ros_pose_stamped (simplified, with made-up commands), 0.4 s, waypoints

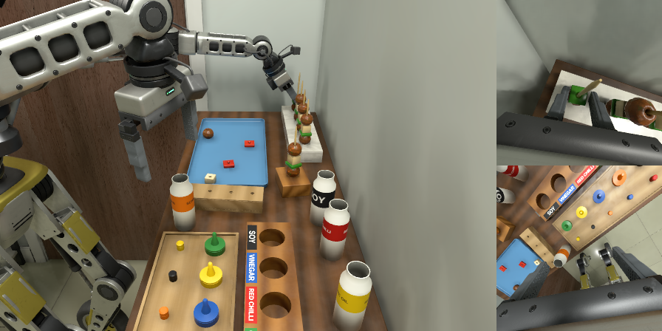R 498 -100 260, 1 9 -100, -24 -97 -9, 110. L 607 610 80, 53 20 -82, 35 -94 0, 35. Base. Camera 743 -558 551, -21 82 -53, 97 25 0
right_pose: {position: {x: 0.4976, y: -0.0995, z: 0.2604}, orientation: {x: -0.991, y: 0.122, z: 0.000, w: 0.046}}
right_gripper: {position: 0.1100}
left_pose: {position: {x: 0.6065, y: 0.6103, z: 0.0800}, orientation: {x: -0.939, y: -0.170, z: -0.295, w: 0.053}}
left_gripper: {position: 0.0349}
base: {forward: 0.0000, left: 0.0000, turn_left: 0.000}

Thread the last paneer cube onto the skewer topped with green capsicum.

right_pose: {position: {x: 0.4971, y: -0.0997, z: 0.2608}, orientation: {x: -0.991, y: 0.122, z: 0.000, w: 0.046}}
left_pose: {position: {x: 0.5370, y: 0.4683, z: 0.0792}, orientation: {x: -0.939, y: -0.166, z: -0.295, w: 0.053}}
